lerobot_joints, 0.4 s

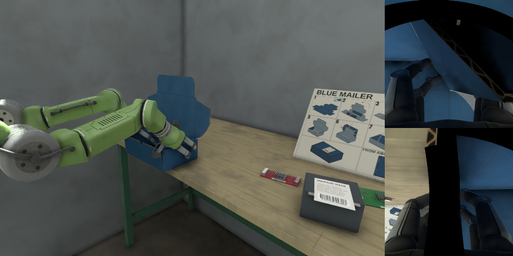R joints -13 -11 51 61 13 -65 -65, 663 -83 843, 71 9 -69, -12 99 0, 3, tips 18 -11 143, 18 8 140, -18 7 144, -18 -11 144. L joints -12 -19 60 61 3 -72 -48, 635 147 848, 69 12 -71, -14 99 3, 56, tips 18 30 147, 18 -42 147, -18 -21 147, -18 28 147. Torso joints 676. Base. Camera 169 -699 1165, 62 74 -28, 77 -64 1
{"right_j1.pos": -12.9, "right_j2.pos": -10.6, "right_j3.pos": 51.5, "right_j4.pos": 60.5, "right_j5.pos": 12.5, "right_j6.pos": -65.2, "right_j7.pos": -65.3, "right_grip.pos": 2, "right_thumb_x.pos": 18.4, "right_thumb_y.pos": -10.9, "right_thumb_z.pos": 143.3, "right_index_x.pos": 18.4, "right_index_y.pos": 8.2, "right_index_z.pos": 140.1, "right_middle_x.pos": -18.4, "right_middle_y.pos": 7.3, "right_middle_z.pos": 144.0, "right_ring_x.pos": -18.4, "right_ring_y.pos": -11.3, "right_ring_z.pos": 143.9, "left_j1.pos": -11.8, "left_j2.pos": -18.7, "left_j3.pos": 59.5, "left_j4.pos": 61.4, "left_j5.pos": 2.8, "left_j6.pos": -71.5, "left_j7.pos": -48.1, "left_grip.pos": 45, "left_thumb_x.pos": 18.4, "left_thumb_y.pos": 30.2, "left_thumb_z.pos": 146.7, "left_index_x.pos": 18.4, "left_index_y.pos": -42.1, "left_index_z.pos": 146.9, "left_middle_x.pos": -18.4, "left_middle_y.pos": -21.5, "left_middle_z.pos": 146.8, "left_ring_x.pos": -18.4, "left_ring_y.pos": 28.4, "left_ring_z.pos": 146.8, "t1.pos": 676.0, "forward.pos": 0.0, "left.pos": 0.0, "turn_left.pos": 0.0}

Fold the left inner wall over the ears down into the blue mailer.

{"right_j1.pos": -12.8, "right_j2.pos": -10.6, "right_j3.pos": 51.5, "right_j4.pos": 60.5, "right_j5.pos": 12.8, "right_j6.pos": -65.2, "right_j7.pos": -65.4, "right_grip.pos": 0, "right_thumb_x.pos": 18.4, "right_thumb_y.pos": 5.6, "right_thumb_z.pos": 134.9, "right_index_x.pos": 18.4, "right_index_y.pos": -15.3, "right_index_z.pos": 124.4, "right_middle_x.pos": -18.4, "right_middle_y.pos": -27.9, "right_middle_z.pos": 118.5, "right_ring_x.pos": -18.4, "right_ring_y.pos": 19.1, "right_ring_z.pos": 126.4, "left_j1.pos": -9.0, "left_j2.pos": -20.9, "left_j3.pos": 59.7, "left_j4.pos": 63.3, "left_j5.pos": 7.6, "left_j6.pos": -68.2, "left_j7.pos": -54.2, "left_grip.pos": 28, "left_thumb_x.pos": 18.4, "left_thumb_y.pos": 21.2, "left_thumb_z.pos": 145.3, "left_index_x.pos": 18.4, "left_index_y.pos": -29.1, "left_index_z.pos": 145.4, "left_middle_x.pos": -18.4, "left_middle_y.pos": -10.5, "left_middle_z.pos": 143.8, "left_ring_x.pos": -18.4, "left_ring_y.pos": 15.3, "left_ring_z.pos": 144.1, "t1.pos": 675.9, "forward.pos": 0.0, "left.pos": -0.1, "turn_left.pos": 0.0}
